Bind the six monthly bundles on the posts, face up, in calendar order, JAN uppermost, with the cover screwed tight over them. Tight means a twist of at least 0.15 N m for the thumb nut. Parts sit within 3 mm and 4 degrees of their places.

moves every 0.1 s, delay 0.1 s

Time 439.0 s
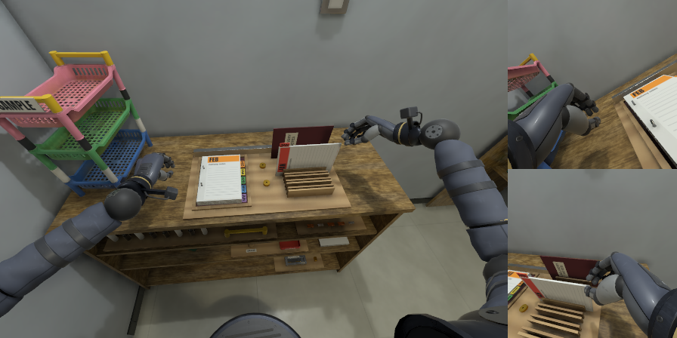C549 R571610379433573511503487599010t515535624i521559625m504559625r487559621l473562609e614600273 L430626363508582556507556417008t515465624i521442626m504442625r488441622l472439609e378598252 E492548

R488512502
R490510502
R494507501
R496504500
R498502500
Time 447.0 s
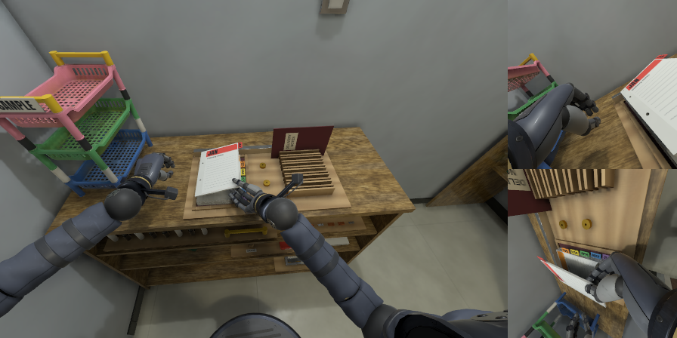C549 R485628351425499566519596523000t515539624i520554625m505552625r488550620l472551610e566632259 L430626363508582556507556417008t515465624i521442626m504442625r488441622l472439609e378598252 E492548

R500500500500500500500
R500501500
R500502500499500500500
R501504500
R501505500
R500506500
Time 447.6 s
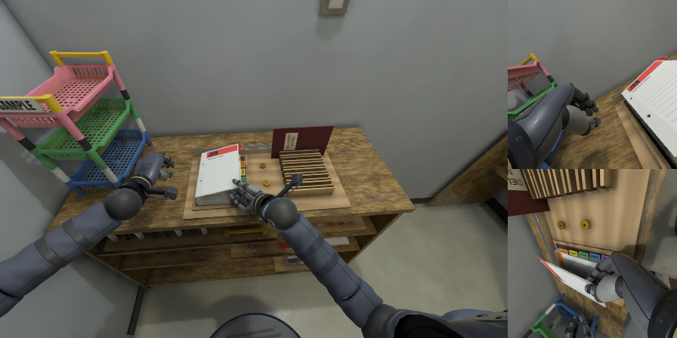C549 R486630351425500566519596521000t515539624i520554625m505552625r488550620l472551610e566632259 L430626363508582556507556417008t515465624i521442626m504442625r488441622l472439609e378598252 E492548

R500505500
R500504500e503499500
Re503499501
hold
hold
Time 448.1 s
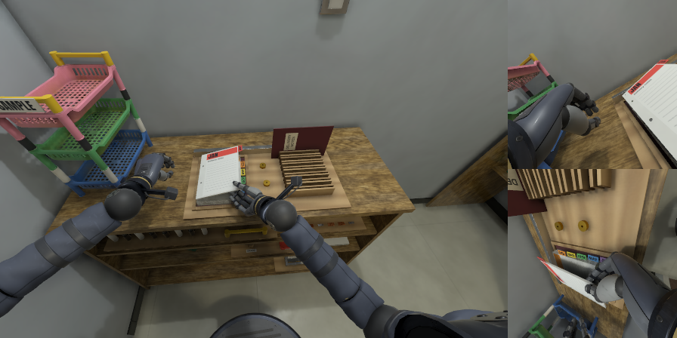C549 R486632351425501566519596521000t515539624i520554625m505552625r488550620l472551610e567632259 L430626363508582556507556417008t515465624i521442626m504442625r488441622l472439609e378598252 E492548

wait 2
Rt497516494i500491497m500497499
Rt500501500i500499500m500499500r500499500
Rt500499500i500502500m500502500r500502500l500502500
Rt500498500i500503500m500503500r500504500l500503500
Rt499497499i500504500m500504500r500505500l500505500
Rt499494499i500506500m500508500r500509501l500509500
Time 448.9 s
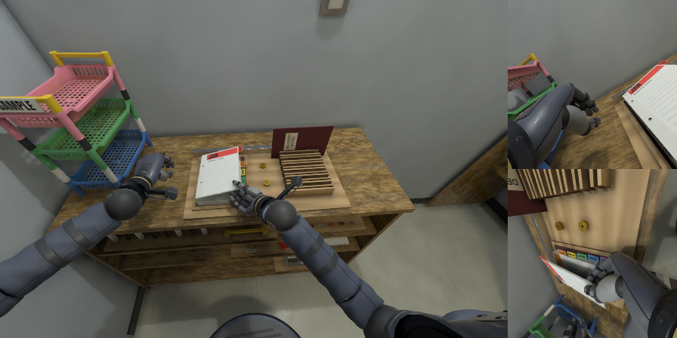C549 R486632351425500566519596522006t515536625i520557625m505555625r488553620l473554610e567632259 L430626363508582556507556417008t515465624i521442626m504442625r488441622l472439609e378598252 E492548

Rt500495500i500507500r500509501
Rt500497500i500506499l500506500
Ri501504499m499502500l500505500
R500501500i501501500m499502501r500502501
Ri500498501
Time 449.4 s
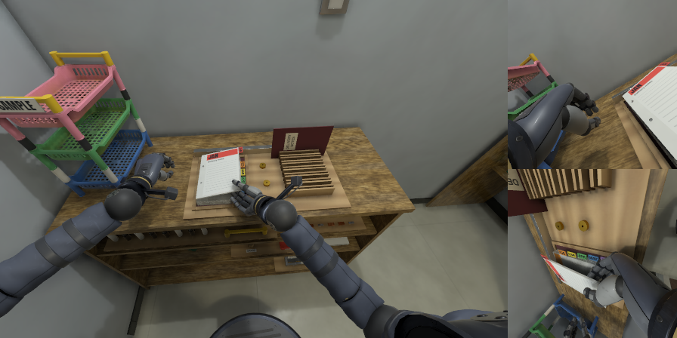C549 R486632351425500566519596522017t515531624i521565625m504561625r488561621l472564610e567632259 L430626363508582556507556417008t515465624i521442626m504442625r488441622l472439609e378598252 E492548

hold
R500501499499500499500i500497500m499502500r500502500
R500501499497500497500
R501501499495500495500
R501502499493500492500
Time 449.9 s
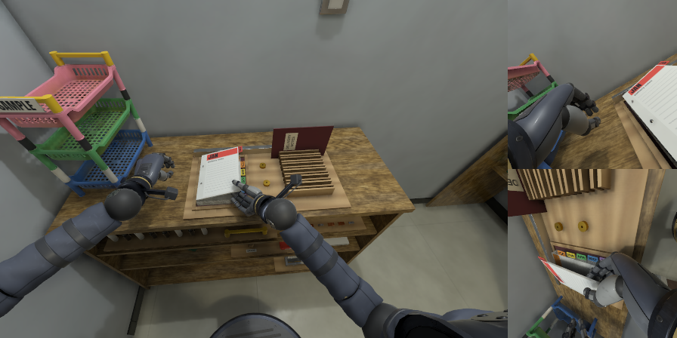C549 R486632351425506566523596518017t515531624i521563626m504562625r488563621l472564610e566632260 L430626363508582556507556417008t515465624i521442626m504442625r488441622l472439609e378598252 E492548

R501502499490500488500i500498499
R502501499488500486500
R502501499487500486500i500498500m500502501
R503500498488500486500e486492527
R506499494489500487500r500499500
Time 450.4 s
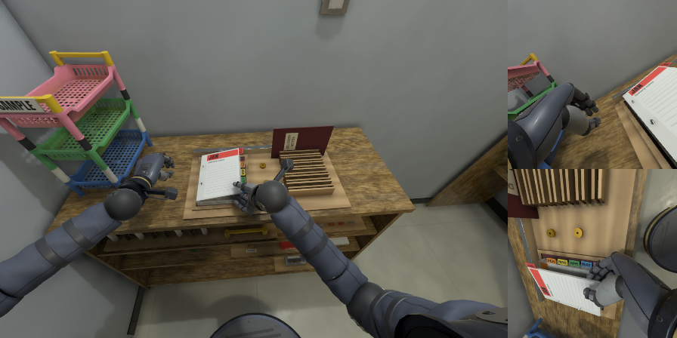C549 R487634350430537561546589499017t515531624i521562626m503563626r488564621l472564610e559629272 L430626363508582556507556417008t515465624i521442626m504442625r488441622l472439609e378598252 E492548

R510497491492500490500m501500500
R514493490496498494500t500502499i500497499m501498499r500493500l500494500
R518488490501495496500t501508498i500495498m500496498
R521482492505491497500t501509498
R521475497509487497500t501508498i499497499m500497499r500501500l500501500e524498498
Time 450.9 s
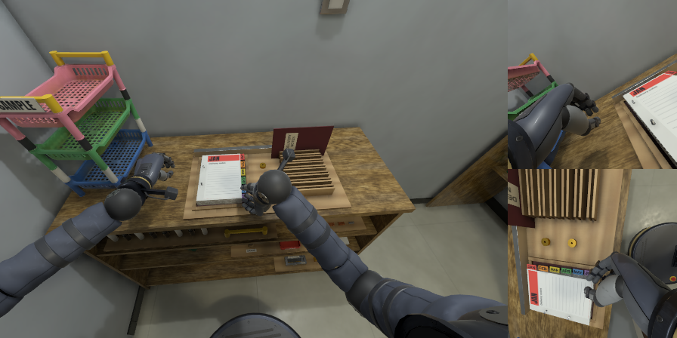C549 R495629345431548554556583499008t516537623i521557624m504561624r488557622l472559610e564628275 L430626363508582556507556417008t515465624i521442626m504442625r488441622l472439609e378598252 E492548

R521469502513482497500t499497502i500502502m500498501e524496500
R520464506515479497500t500502499i500500501m500499500e531492505
R520461508516478497500t501515494i500492497m500496498e537486510
R520460510517477497500t500497501i500501500m500499500e539482511
R523463513517477496500e540479510
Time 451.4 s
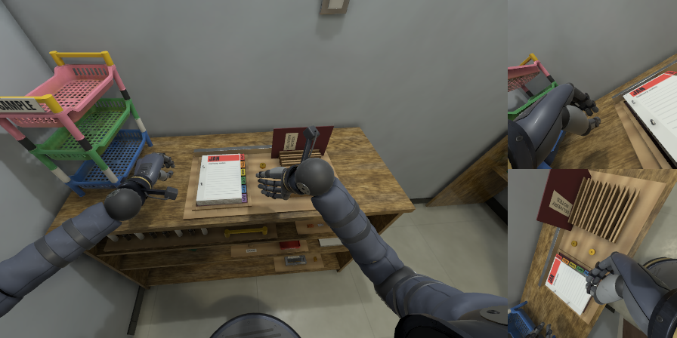C549 R505610347416540537553574542000t516544621i521555624m504557623r487559622l472561610e580622278 L430626363508582556507556417008t515465624i521442626m504442625r488441622l472439609e378598252 E492548

R528468517517478494500m500502502e541477508
R534475525517480492500e542474505
R541483533517481490500
R547488539517482488500
R552492544517483486500
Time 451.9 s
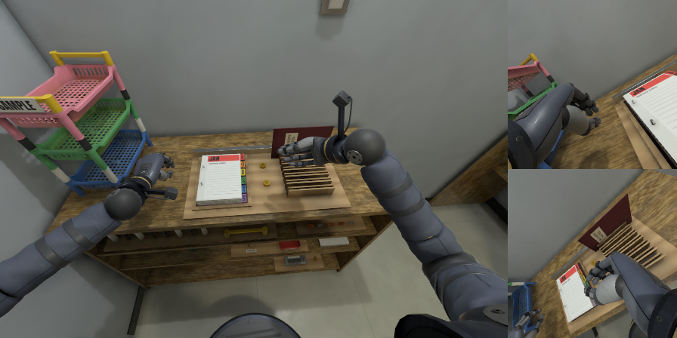C549 R525598361413546517540547579010t515534624i521559625m504559625r487559622l472561610e602608281 L430626363508582556507556417008t515465624i521442626m504442625r488441622l472439609e378598252 E492548

R554495547518484485500
R554496547518484485500
R554496547518484485500
R554496547518485485500
R552498544517486486500
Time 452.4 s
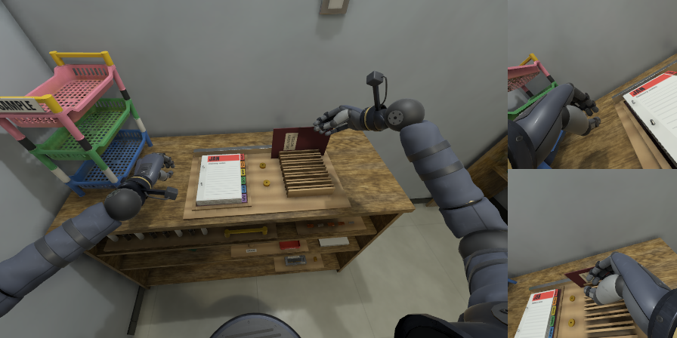C549 R554596386424564510521509597010t515534624i521559625m504559625r487559622l472561610e610595287 L430626363507582556507556417008t515465624i521442626m504442625r488441622l472439609e378598252 E492548

R548503538515487487500
R540509530512489490500
R531513522509492493500
R522514513505496495500
R513512505
